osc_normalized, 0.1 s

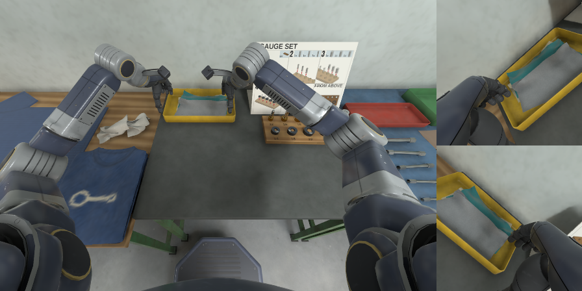R 614 -34 163, 1 6 -100, 99 15 2, 86, tips 15 -4 124, 21 97 125, 4 97 125, -13 98 122, -28 98 105. L 616 203 163, 1 -5 -100, -99 17 -2, 86, tips 15 4 124, 21 -97 125, 4 -97 125, -13 -98 122, -27 -95 107. Base. Head 0 54. Camera 107 1 582, 58 0 -82, 0 -100 0

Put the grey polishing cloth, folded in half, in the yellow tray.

[-0.089, -0.016, 0.006, 0.000, 0.000, 0.000, -0.92, 0.000, 0.000, 0.000, 0.000, 0.000, 0.000, 0.000, 0.000, 0.000, 0.000, 0.000, 0.000, 0.000, 0.000, 0.000, -0.089, 0.017, 0.011, 0.000, 0.000, 0.000, -0.93, 0.000, 0.000, 0.000, 0.000, 0.000, 0.000, 0.000, 0.000, 0.000, 0.000, 0.000, 0.000, 0.000, 0.000, 0.000, 0.000, 0.000, 0.000, 0.000, 0.000]
